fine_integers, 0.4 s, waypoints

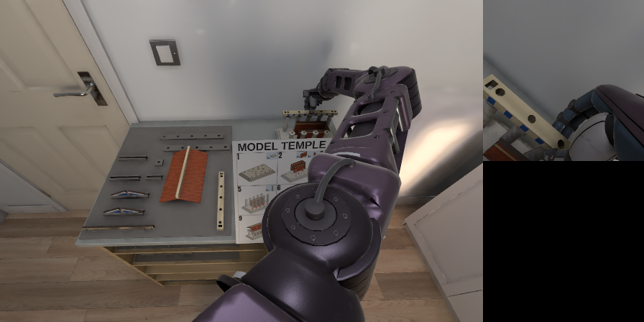R 244 -755 120, -1 1 -100, 59 -81 -2, 17, tips 13 23 105, 20 52 105, 6 52 106, -8 34 54, -18 33 48. Base. Head -56 50. Camera 92 -68 615, 36 -53 -77, -83 -56 0
24419,-75479,12031,-29717,-9634,93,1698,1258,2272,10461,1991,5237,10547,557,5223,10557,-821,3398,5360,-1816,3285,4831,0,0,0,-9809,8767

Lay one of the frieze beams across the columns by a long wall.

24383,-75492,11741,-29719,-9622,89,1352,1257,2492,10425,1955,5107,10486,547,5049,10495,-825,3406,5400,-1798,3285,4871,2,6,1,-9781,8758
